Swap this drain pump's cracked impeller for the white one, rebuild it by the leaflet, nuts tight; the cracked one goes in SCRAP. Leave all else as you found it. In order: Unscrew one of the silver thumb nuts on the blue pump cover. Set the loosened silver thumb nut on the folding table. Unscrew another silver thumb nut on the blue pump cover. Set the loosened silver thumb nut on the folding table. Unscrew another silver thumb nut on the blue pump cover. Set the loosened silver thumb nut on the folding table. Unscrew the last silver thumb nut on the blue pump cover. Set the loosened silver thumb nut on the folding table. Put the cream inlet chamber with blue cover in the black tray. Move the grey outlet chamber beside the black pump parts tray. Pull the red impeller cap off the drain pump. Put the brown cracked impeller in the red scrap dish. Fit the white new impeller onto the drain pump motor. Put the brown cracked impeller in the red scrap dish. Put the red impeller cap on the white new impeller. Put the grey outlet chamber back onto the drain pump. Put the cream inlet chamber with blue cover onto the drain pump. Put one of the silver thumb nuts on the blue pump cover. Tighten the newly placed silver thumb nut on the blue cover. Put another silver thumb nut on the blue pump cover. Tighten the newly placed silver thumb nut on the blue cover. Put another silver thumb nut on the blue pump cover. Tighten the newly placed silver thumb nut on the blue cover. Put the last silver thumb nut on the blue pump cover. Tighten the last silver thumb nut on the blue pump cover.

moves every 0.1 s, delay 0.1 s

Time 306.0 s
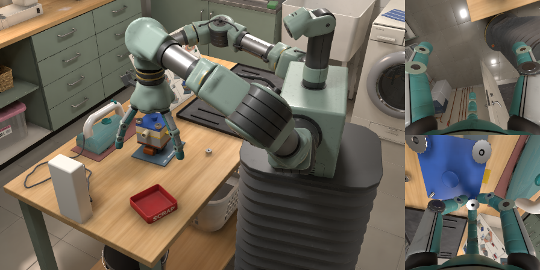C535 R453720619500600500432500573020t500482647i518508647m485509645e522648632 L476642457500600500528500596142t500582647i571459647m429459647e528598411

R503473497500504500500
R507471491500512500500
R512475482500522500500t501512494i485490492m510494495
R518483471500537500500t501514493i484489491m512493494
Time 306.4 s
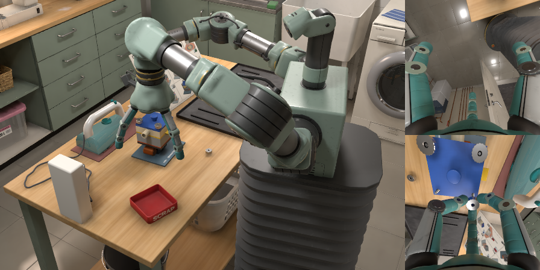C535 R453714619500600500435500576020t500482647i518508647m485509646e523644632 L476642457500600500528500596142t500582647i571459647m429459647e528598411

R524491461500549500500t501512495i486491493m509495496
R527496454500557500500e505504506
R529499451499562500500t501513494i484489491m511493494
R530504450499564500500t501514493i482488490m513491493
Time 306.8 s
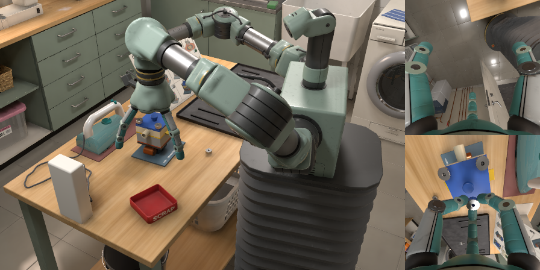C535 R459710608500600501473499596020t500483646i517508647m485509646e525641633 L476642457500600500528500596142t500582647i571459647m429459647e528598411

R530510451499564500500t501514493
R530518451500564500500t501514493m514492493
R530527451500564500500t501514493
R529535451500564500500
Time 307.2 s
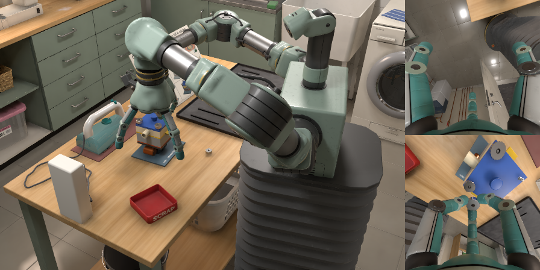C535 R468713593500600500539500592019t500483646i517508647m484508646e525645634 L476642457500600500528500596142t500582647i571459647m429459647e528598411

R530543450499564500500
R530548450499565500500
R530552450499564500500
R529554451499562500500
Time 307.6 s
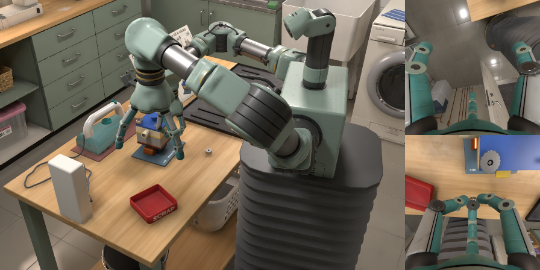C535 R476725578500600500588500548019t500483646i517508647m485509646e521656632 L476642457500600500528500596142t500582647i571459647m429459647e528598411

R525556458500553500500
R520556467500543500500
R513553479500528501500
R509547489500516501500
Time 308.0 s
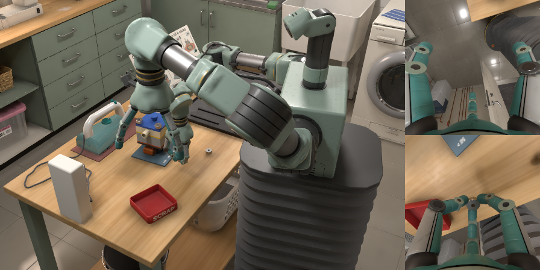C535 R484742564501600500600499490019t500483646i517508647m485509646e516672625 L476642457500600500528500596142t500582647i571459647m429459647e528598411

R505536496t501510496i487491493m508495496
R503526499t501508497i489492495m507496497
Rt500503499i496497498m503498499
R501507500t500500499i501500500m500501500
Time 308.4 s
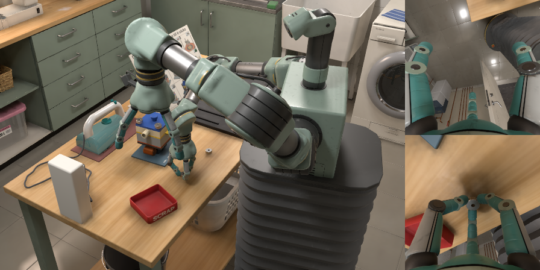C535 R486755561500600500597500477020t500483647i517508647m484509646e517682623 L476642457500600500528500596142t500582647i571459647m429459647e528598411

Rt500499500i502501500m499501500
Rt500497499i502501499m497502499
Rt500496500i503502500m496502500
Rt500495500i504503499m495502500
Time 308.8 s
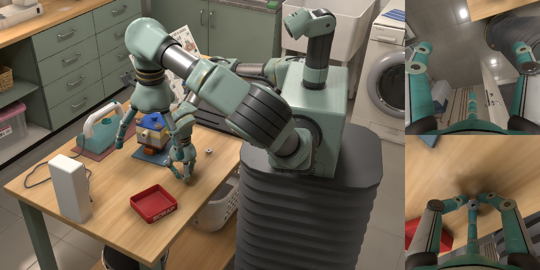C535 R486757561500600500597500477024t500481647i519510648m483510646e517684622 L476642457500600500528500596142t500582647i571459647m429459647e528598411

Ri502502499m497501500
Rm499501500
hold
Ri499500500
R502498501
R502495501
R502490501t500501500i499500500
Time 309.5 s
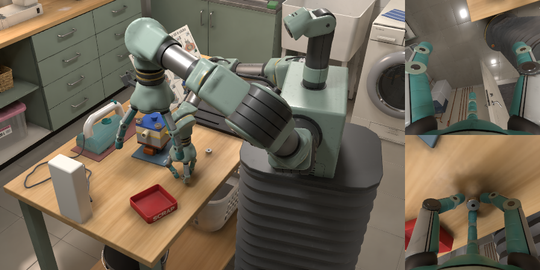C535 R486757561500600500597500477032t500476647i522512646m479512646e517684622 L476642457500600500528500596142t500582647i571459647m429459647e528598411

R501480501500501500500t500504499i496498499m503498499
R500470501500502500500t500501500i499500500m501500500
R497459504500508500500
R493451509500516500500m499500501
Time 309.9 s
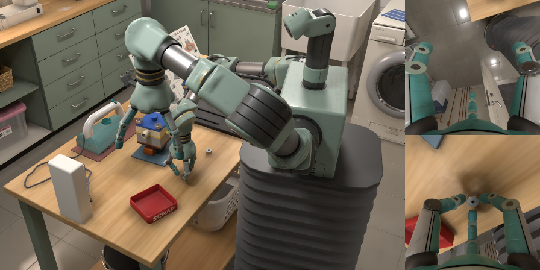C535 R486753561500600500597500476028t500478646i519511646m481511646e516681623 L476642457500600500528500596142t500582647i571459647m429459647e528598411

R486445516500529500500t500499500
R479442523500542500500e504476511
R472441529499554500500
R468442534499563500500
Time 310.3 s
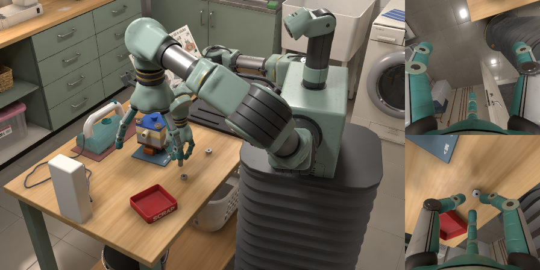C535 R482737565500600500588501453030t500477646i520512646m480512647e517672626 L476642457500600500528500596142t500582647i571459647m429459647e528598411

R465444536500568500500
R464449537500570500500
R464458537500570500500
R464468537500570500500
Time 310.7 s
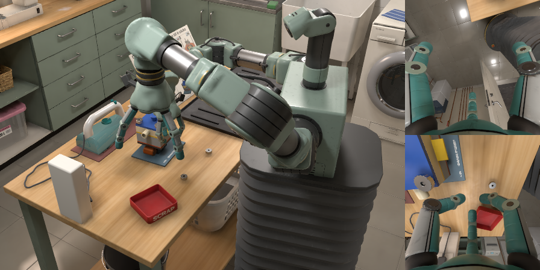C535 R471720575500600500539500408030t500477646i520512646m479512647e518665628 L476642457500600500528500596142t500582647i571459647m429459647e528598411

R464479537500570500500
R464489537500570500500
R464495537500570500500
R465498537500570500500
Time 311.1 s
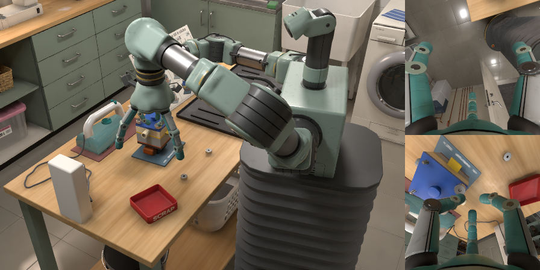C535 R459712586500600500466500406030t500477646i520512646m479512647e517663627 L476642457500600500528500596142t500582647i571459647m429459647e528598411

R468499534500565500500
R472499530501557501500
R479499524501544501500
R486499517501531501500
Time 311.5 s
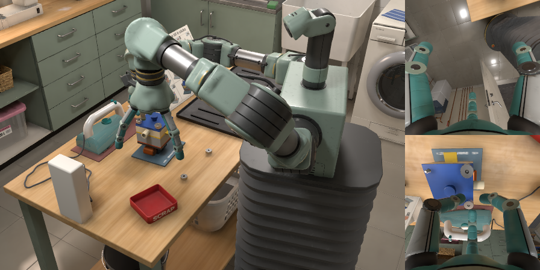C535 R449712597501600499413500451030t500477646i520512646m479512647e514664623 L476642457500600500528500596142t500582647i571459647m429459647e528598411

R492499511500519501500
hold
hold
hold
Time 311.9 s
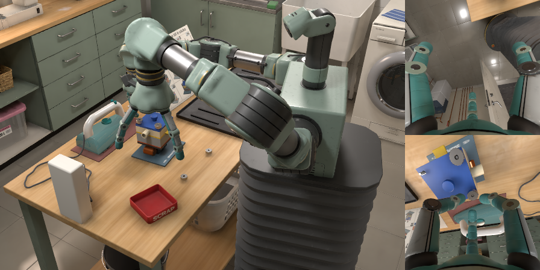C535 R444712601500600500403500477030t500477646i520512646m479512647e512664620 L476642457500600500528500596142t500582647i571459647m429459647e528598411

hold
R502502500
R502507500
R502516500
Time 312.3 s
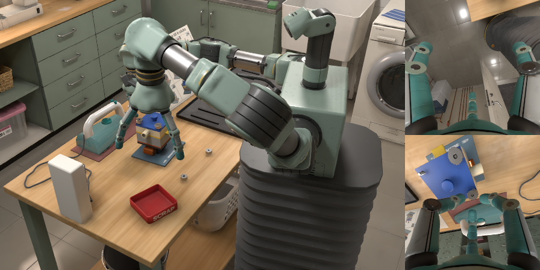C535 R444713601500600500403500478030t500477646i520512646m479512647e512664620 L476642457500600500528500596142t500582647i571459647m429459647e528598411

R502523501
R502523501
R501519501500499500500t500504500i497498500m504498500
R501511500t500505500
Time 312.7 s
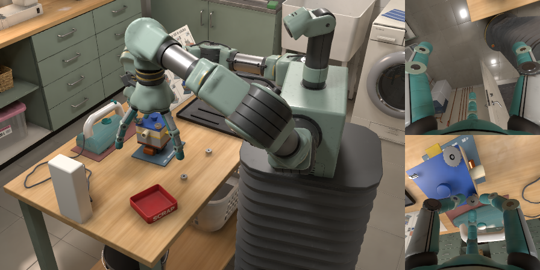C535 R444719601500600500403500478030t500477646i520512646m480511647e512668620 L476642457500600500528500596142t500582647i571459647m429459647e528598411

R501505500500500500500i496498500m505498500
R502501500t500505500i496498500m505498500
Rt500499500i499499500m505497500
Rt500505498i495497498m506496497
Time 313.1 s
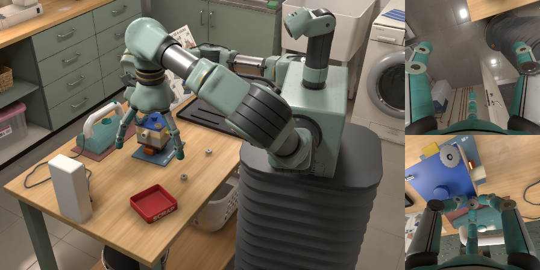C535 R444721601500600500403500477022t500481647i517510647m484510647e512670620 L476642457500600500528500596142t500582647i571459647m429459647e528598411

Rt500509495i489493494m512493493
Rt500514494i484491491m516490490
Rt500509496i489494494m511494494
R502499500500498500500
R502499500500488500500m511494494
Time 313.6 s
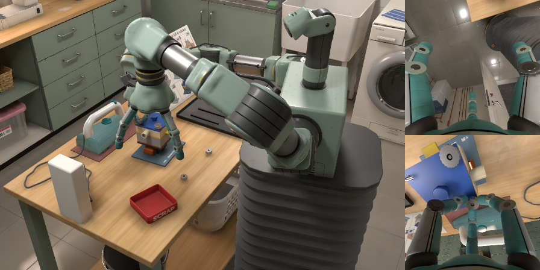C535 R444722601500600500403500478020t500482646i516509646m485509646e512670620 L476642457500600500528500596142t500582647i571459647m429459647e528598411

R502499501500474500500t500509496m512493493
R502499501500454500500
R502499501500438500500i490493494m513493493
R501498501500427500500i489492494m514493493
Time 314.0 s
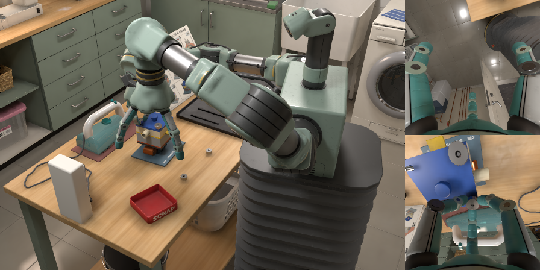C535 R444722601500600500410500457020t500482646i515510646m484508646e512669620 L476642457500600500528500596142t500582647i571459647m429459647e528598411

R502498501500421500500t500510496e498491498
R502498501500419500500t500511495i487491493m515493492
R502499501500418500500t500512494i486491492m516492491
R502499501500418500500
